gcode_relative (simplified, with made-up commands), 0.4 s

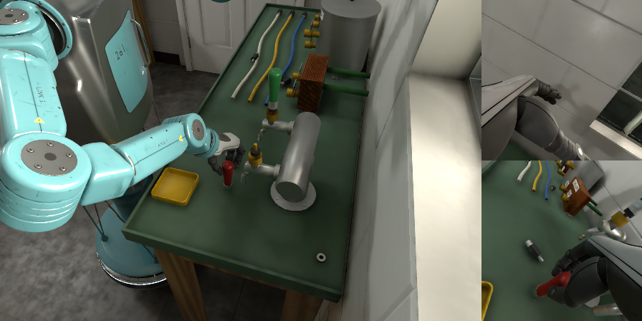R 383 -199 82, 1 0 -100, 71 71 1, 18, tips 15 30 124, 24 60 125, 7 67 125. L 486 -3 551, 36 -86 -35, -92 -38 -1, 96, tips 15 12 123, 21 -106 124, 4 -106 125. Base. Camera 453 -746 704, -4 68 -74, 100 4 -2

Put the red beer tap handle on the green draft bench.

T1 G91 G1 X0.0 Y-1.3 Z-2.0 A0.0 B0.0 C0.0 S4.7
T1 M100 (thumb) -0.7 -13.4 3.9
T1 M100 (index) 1.2 4.2 1.5
T1 M100 (middle) 0.7 10.5 3.9
